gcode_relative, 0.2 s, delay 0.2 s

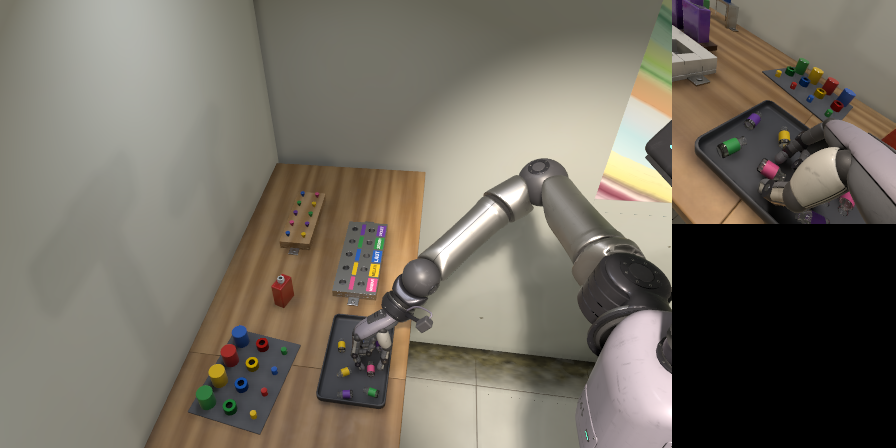R 450 -154 19, -6 42 -91, 99 16 0, 13, tips 13 21 104, 13 57 105, 5 37 63, -9 33 56. Base. Camera 360 412 889, 18 -73 -66, -98 -18 -6

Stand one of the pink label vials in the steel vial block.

G91 G1 X0.0 Y0.0 Z0.0 A0.0 B0.0 C0.0 S12.1
M100 (thumb) -0.1 2.0 0.0
M100 (index) 0.0 -1.6 0.0
